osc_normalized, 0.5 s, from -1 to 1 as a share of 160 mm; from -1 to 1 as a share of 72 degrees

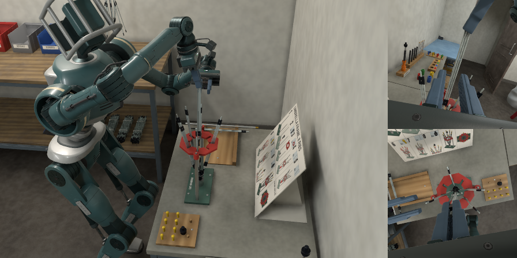R 473 -3 483, 26 2 -97, 16 -99 2, 4. L 467 89 405, 22 -97 -3, -97 -22 4, 21. Base. Camera 828 -1162 1149, -25 78 -58, 95 30 -2

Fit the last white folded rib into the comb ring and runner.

[0.029, -0.027, -0.417, 0.001, -0.010, -0.321, 1.00, 0.228, 0.672, -0.360, 0.156, 0.216, 0.272, 0.61, 0.000, 0.000, 0.000]
